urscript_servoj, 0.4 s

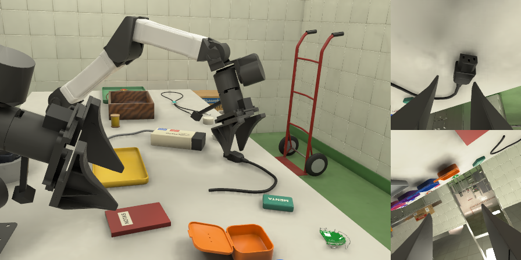R joints -21 -75 161 28 68 8, 270 -305 121, 93 5 -37, 6 96 28, 75. L joints 25 52 51 54 76 -29, 544 53 35, 26 -38 -89, 84 55 1, 51. Camera 316 -776 358, 14 94 -31, 99 -14 4
servoj([-0.3636, -1.3107, 2.8038, 0.4861, 1.1863, 0.1458]) # right
rq_move(0) # right
servoj([0.4366, 0.9015, 0.8881, 0.9355, 1.3329, -0.5054]) # left
rq_move(81) # left

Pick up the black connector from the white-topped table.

servoj([0.4243, 0.9015, 0.9704, 0.8369, 1.3412, -0.4884]) # left
